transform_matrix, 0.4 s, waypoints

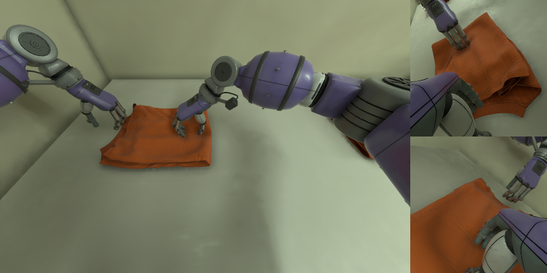R 523 48 819, 0 1 -100, -9 100 1, 42, tips 15 18 124, 21 75 125, 4 75 125, -13 76 122. L 527 324 854, -5 28 -96, -16 94 29, 42, tips 15 -18 124, 21 -75 125, 4 -75 125, -12 -76 122. Base. Head 0 49. Camera 200 0 1164, 66 0 -75, 0 -100 0
right matrix: -0.996 -0.094 0.001 0.523 -0.094 0.996 0.011 0.048 -0.002 0.011 -1.000 0.819; gripper: 0.042; thumb: 0.015 0.018 0.124; index: 0.021 0.075 0.125; middle: 0.004 0.075 0.125; ring: -0.013 0.076 0.122
left matrix: -0.985 -0.164 -0.053 0.527 -0.172 0.944 0.283 0.324 0.003 0.288 -0.958 0.854; gripper: 0.042; thumb: 0.015 -0.018 0.124; index: 0.021 -0.075 0.125; middle: 0.004 -0.075 0.125; ring: -0.012 -0.076 0.122
base: 0.000 0.000 0.000
head: -0.002 0.850

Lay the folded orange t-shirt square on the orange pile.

right matrix: -0.996 -0.094 -0.001 0.522 -0.094 0.996 0.004 0.047 0.000 0.004 -1.000 0.815; thumb: 0.015 0.019 0.124; index: 0.021 0.076 0.126; middle: 0.004 0.075 0.126
left matrix: -0.986 -0.161 -0.050 0.528 -0.169 0.942 0.289 0.323 0.001 0.293 -0.956 0.878; thumb: 0.015 -0.017 0.124; ring: -0.013 -0.075 0.122
head: -0.002 0.847
